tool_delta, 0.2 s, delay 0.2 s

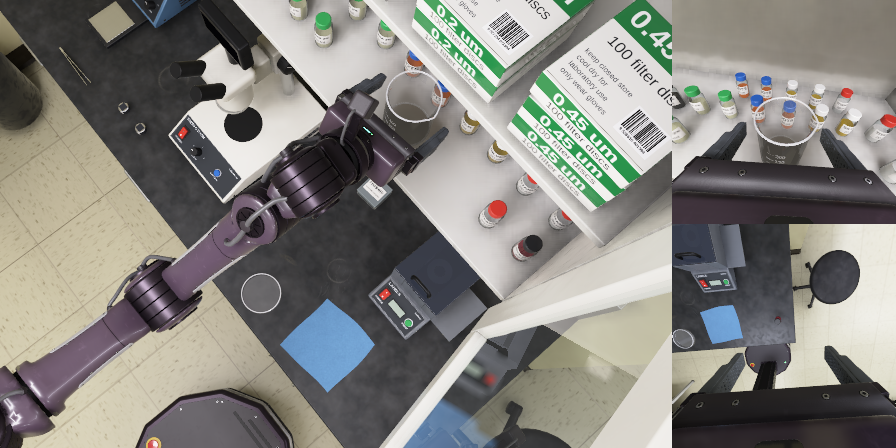R 173 1034 -128, 0 100 0, 64 0 -77, 110. L 97 767 349, 62 46 64, 72 0 -69, 102. Camera 1400, 0 97 24, 100 0 0

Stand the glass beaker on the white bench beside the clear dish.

R499500500500500500500 L506499525500501500500
